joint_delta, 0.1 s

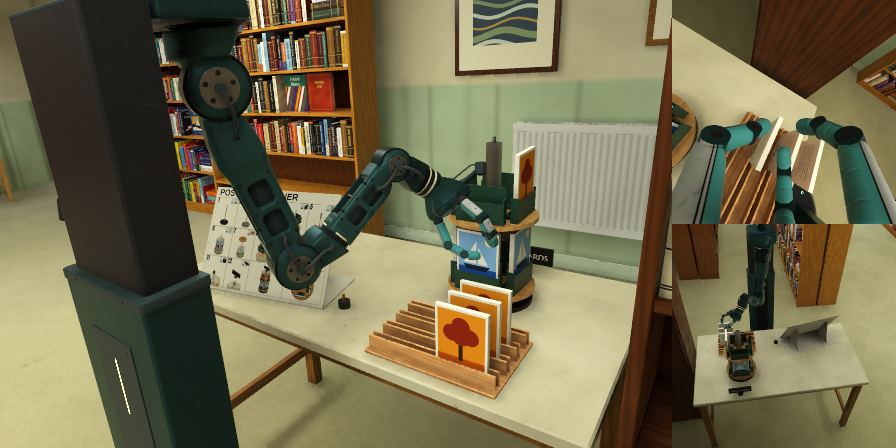R joints 29 10 123 -8 -77 129, 427 -310 961, 2 -71 -71, -100 -4 1, 35, tips 0 -26 152, 22 13 152, -23 13 152. Torso joints 665. Base. Camera -429 -679 1333, 71 62 -32, 64 -77 -8

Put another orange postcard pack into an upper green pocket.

R496471472485557522501t500500500i500499500m501500500 B500500500
